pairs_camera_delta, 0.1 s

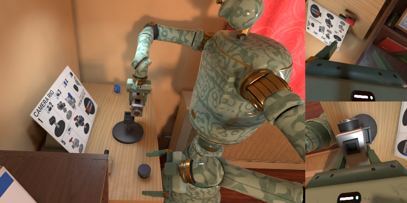R -76 7 928, -12 82 56, -99 -8 -10, 56. L -13 234 612, -88 20 44, -9 83 -55, 110. Base. Camera 734, 13 -81 -57

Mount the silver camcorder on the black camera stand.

R: position x=-33 y=+8 z=-12 rotation rx=-0.3 ry=-0.4 rz=-0.2 grip=-10 | L: position x=+0 y=+0 z=+0 | base forward=+0 left=+0 turn_left=+0.0
